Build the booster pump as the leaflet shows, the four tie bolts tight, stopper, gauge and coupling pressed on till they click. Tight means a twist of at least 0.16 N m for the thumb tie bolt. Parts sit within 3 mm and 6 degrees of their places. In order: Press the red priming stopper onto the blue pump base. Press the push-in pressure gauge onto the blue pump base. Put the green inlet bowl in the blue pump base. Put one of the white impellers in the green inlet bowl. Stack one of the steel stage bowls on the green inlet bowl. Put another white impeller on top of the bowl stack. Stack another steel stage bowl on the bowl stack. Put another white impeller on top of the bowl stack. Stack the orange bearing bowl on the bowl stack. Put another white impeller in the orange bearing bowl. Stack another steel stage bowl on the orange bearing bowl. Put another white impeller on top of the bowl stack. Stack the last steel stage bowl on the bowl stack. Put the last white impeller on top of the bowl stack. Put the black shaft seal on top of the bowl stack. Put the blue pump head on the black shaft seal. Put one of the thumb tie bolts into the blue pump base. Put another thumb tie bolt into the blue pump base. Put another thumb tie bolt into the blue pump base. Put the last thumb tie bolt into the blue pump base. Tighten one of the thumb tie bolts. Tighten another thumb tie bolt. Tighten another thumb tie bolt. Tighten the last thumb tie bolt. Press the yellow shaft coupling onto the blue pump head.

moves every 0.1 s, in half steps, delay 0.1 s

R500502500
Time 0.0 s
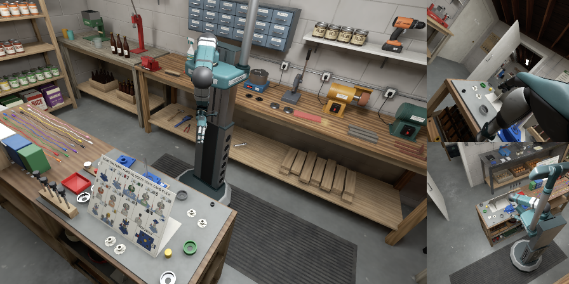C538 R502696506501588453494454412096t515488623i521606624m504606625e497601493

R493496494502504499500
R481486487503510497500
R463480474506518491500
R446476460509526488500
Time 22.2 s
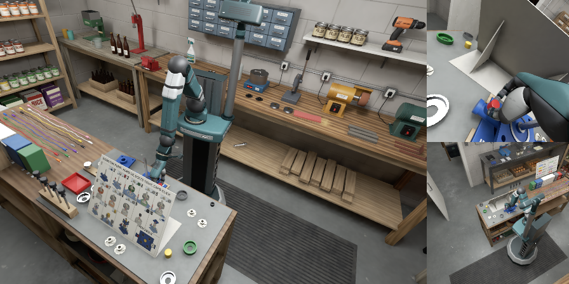C538 R452729448509599494449500414007t516531624i516562625m507545563e470595504

R500508502
R500504502
R500502500
R500500500
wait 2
Rt501510498i501491498
Rt500503499i500497499
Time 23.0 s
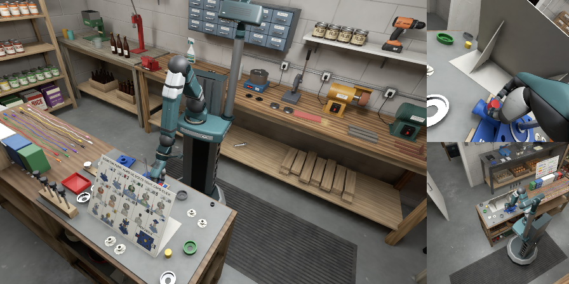C538 R452729448509599495449500414008t516531624i515563625m507545563e471595504

Rt500499500i500501500
Rt500497500i500503500
Rt500495500i500505500
Rt500493500i500506500m500498503
Rt500495500i500504500m500500506
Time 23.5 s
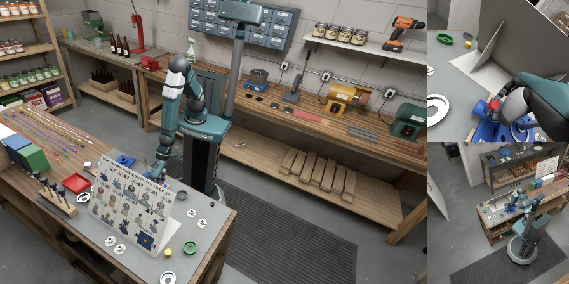C538 R452729448509599495449500414014t515527624i515567625m507545563e471595504

Rm500500507
R500500500m500500506
R500486500m499499505
R500472502
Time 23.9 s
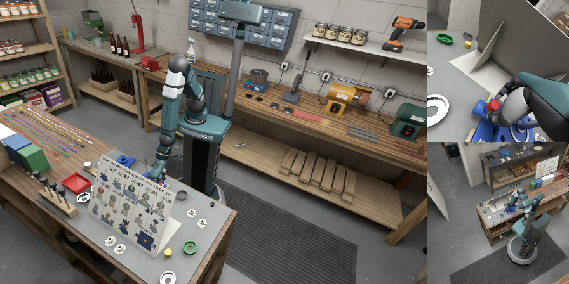C538 R452728448509599495449500414019t515523624i515570625m507544571e471595504

R500468502
R500472500m500500501
R499484498
R500496500
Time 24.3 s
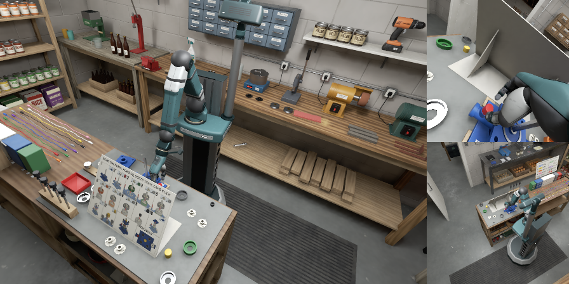C538 R452722448509599495449500414019t515523624i515570625m506543574e473591510

hold
hold
R500478500t500493500i500507500
R500452500t500489500i500511500
R500426502
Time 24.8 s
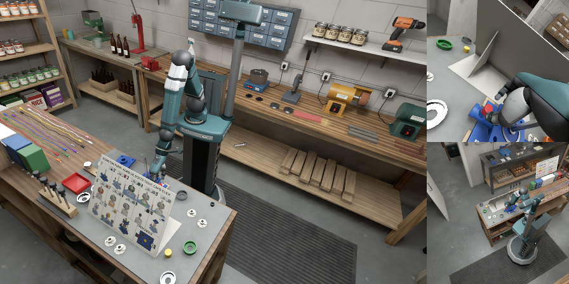C538 R452720448509599495449500414021t515522624i515572625m506543574e474589512

R498408501
R496398501
R488396505500502500500
R467404510501506502500
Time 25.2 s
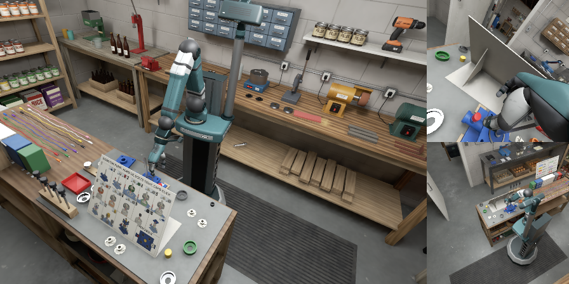C538 R452701448509599495448500414035t515513624i515581625m506543574e481582529

R444422519501512502500
R420456525503516503500
R405490532503518505500
R397518534505518505500
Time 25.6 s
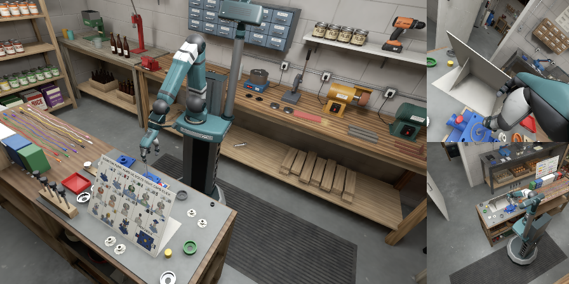C538 R442684452507600495442500419035t515512624i515581625m506543574e485580541

R396536536505518505500
R398544537505516505500
R398546539503516505500
R398546539503516505500
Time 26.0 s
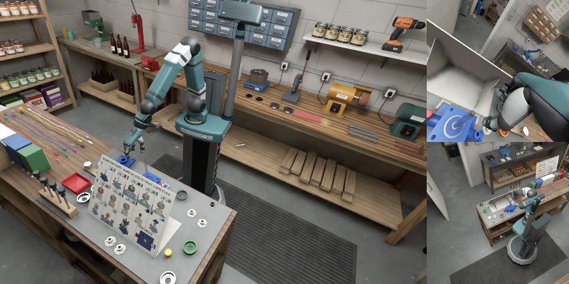C538 R421689458504600497432500427035t515512624i515581625m506543574e478581536

R398546539505514505500
R398546537505514505500
R398548537503512505500
R398548539504512507500
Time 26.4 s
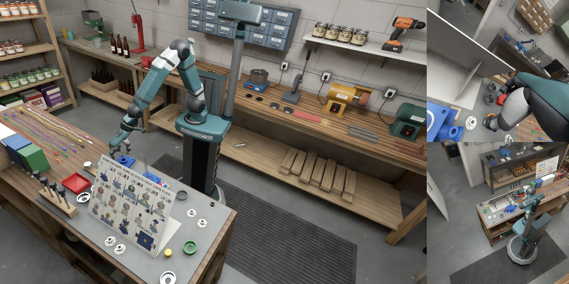C538 R401698465501600500425500434035t515512624i515581625m506543574e467585529

R400546539505510505500
R400546537505510505500
R400546537503510505500
R400548537505510505500
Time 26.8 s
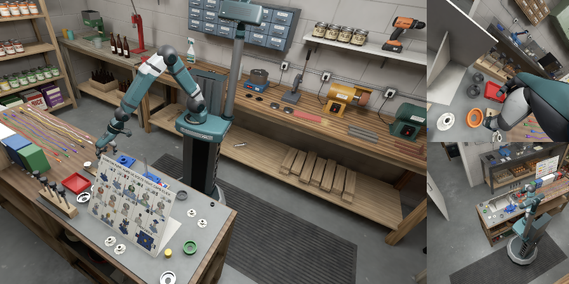C538 R380707472498600503420500441035t515512624i515581625m506543574e453592525

R402546538505508503500
R402546538505506503500
R405548536505506505500
R414558532503506505500
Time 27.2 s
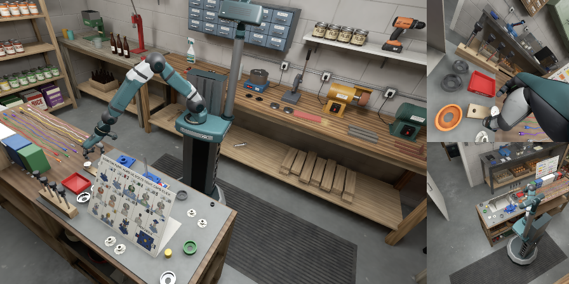C538 R359716479497600507416501446035t515512624i515581625m506543574e439601523

R428566525503504503500
R457564516
R484554508
R497532503
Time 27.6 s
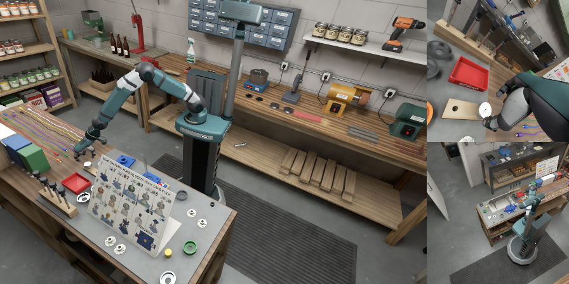C538 R345727484496599509415501448035t515512624i515581625m506543574e427613522

R500514502500500502500
hold
hold
R502518500
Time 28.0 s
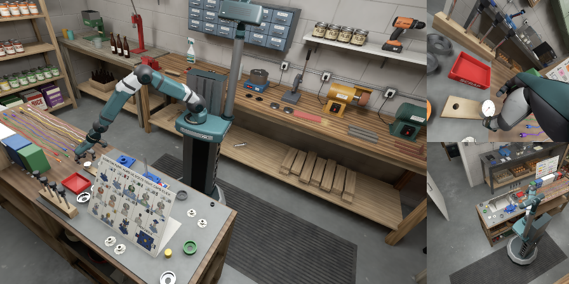C538 R344731484495599509415500448035t515512624i515581625m506543574e426615522

R500530502
R500536502
R500532502
R500520500
